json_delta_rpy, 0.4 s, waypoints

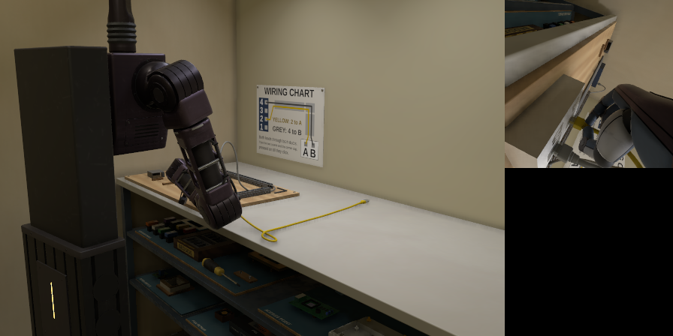R 435 128 916, 90 -19 -40, 21 98 1, 0, tips 13 33 90, 15 47 93, 6 38 53, -9 36 47, -18 35 43. Base. Camera -640 -1015 1287, 73 65 -20, 67 -75 0

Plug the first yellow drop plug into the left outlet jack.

{"arm": {"position": {"x": -1.0, "y": 0.0, "z": -12.1}, "rotation": {"roll": -0.5, "pitch": 0.6, "yaw": 0.0}, "grip": 0.01, "thumb": {"thumb_x": 6.4, "thumb_y": 26.0, "thumb_z": -23.8}, "index": {"index_x": 8.1, "index_y": -29.0, "index_z": -29.1}, "middle": {"middle_x": 0.0, "middle_y": 0.0, "middle_z": -0.1}, "ring": {"ring_x": 0.3, "ring_y": -0.2, "ring_z": 0.1}, "little": {"little_x": 0.4, "little_y": -0.4, "little_z": 0.5}}}
